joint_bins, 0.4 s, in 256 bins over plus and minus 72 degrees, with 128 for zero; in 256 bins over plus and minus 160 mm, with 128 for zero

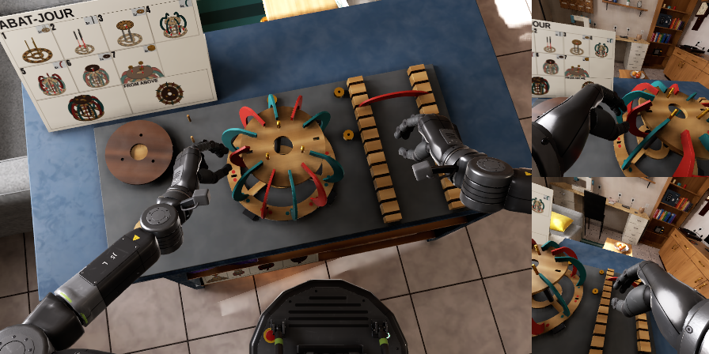R joints 99 45 -104 124 44 -59 102, 469 -74 222, 13 34 -93, 99 -2 13, 16, tips 15 31 124, 24 62 126, 6 62 126, -10 40 66, -21 39 60. L joints 89 84 -116 121 6 -20 133, 454 288 155, 34 -64 -69, -92 -37 -10, 18, tips 15 -30 124, 24 -64 125, 6 -63 126, -10 -40 66, -21 -39 59. Torso joints 323. Base. Camera 138 191 1165, 27 1 -96, 0 -100 -1

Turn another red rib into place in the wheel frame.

128 128 128 128 128 128 128 42 128 128 128 128 128 128 128 128 128 128 128 128 128 128 128 121 121 131 127 118 122 139 49 128 128 128 128 128 128 128 128 128 128 128 128 128 128 128 128 128 128 128
